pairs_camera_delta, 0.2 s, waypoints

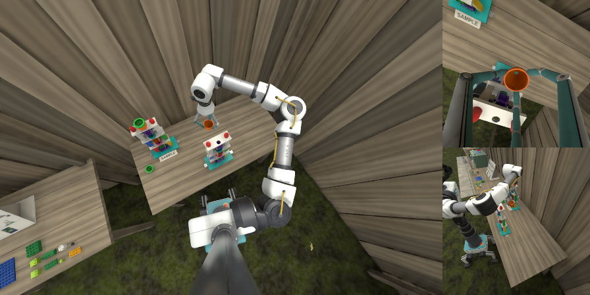R -74 -134 853, 0 35 94, 92 -36 14, 53, tips 0 -32 199, 28 17 199, -29 17 199. Base. Camera 1083, 0 -36 -93

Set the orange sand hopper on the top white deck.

position x=+11 y=-1 z=-70 rotation rx=+0.0 ry=-2.0 rz=-5.1 grip=-15 thumb thumb_x=+0 thumb_y=+16 thumb_z=-4 index index_x=-20 index_y=-11 index_z=-6 middle middle_x=+22 middle_y=-14 middle_z=-7 | base forward=+0 left=+0 turn_left=+0.0
